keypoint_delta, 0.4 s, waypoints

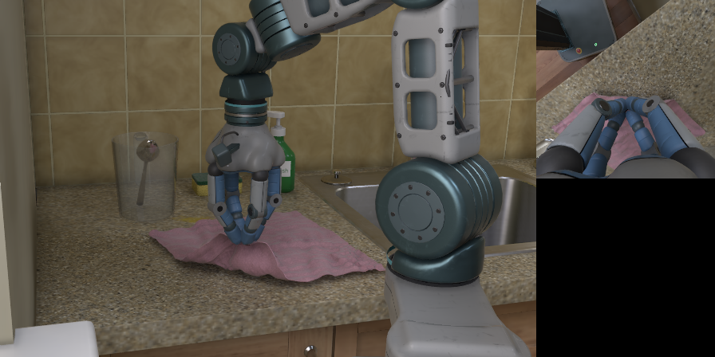R -25 363 977, 1 100 0, -47 0 88, 1, tips 0 -7 160, 11 0 160, 0 13 159, -12 0 160. Camera 1355, 1 28 96, 100 -3 0

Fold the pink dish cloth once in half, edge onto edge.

R538503559499501507512500503t500512493i485500492m500488494r515500492
